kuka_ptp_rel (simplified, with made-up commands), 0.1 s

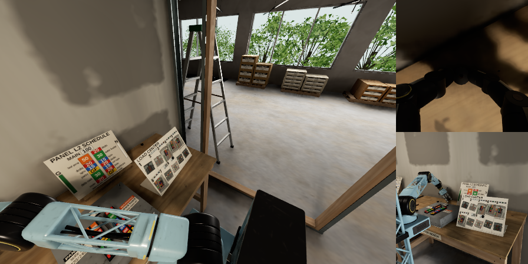R joints -30 71 -1 43 -25 56 163, 961 407 25, 36 -21 -91, -50 -87 0, 17, tips 0 -23 175, 30 126 156, 0 18 177, -30 126 155. Torso joints 526. Base. Camera -12 129 836, 44 -70 -56, -84 -53 0

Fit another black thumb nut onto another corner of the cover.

PTP_REL {A1 0.23, A2 -1.76, A3 -0.24, A4 2.82, A5 -0.02, A6 -1.11, A7 0.10}
GRIP(3.0)
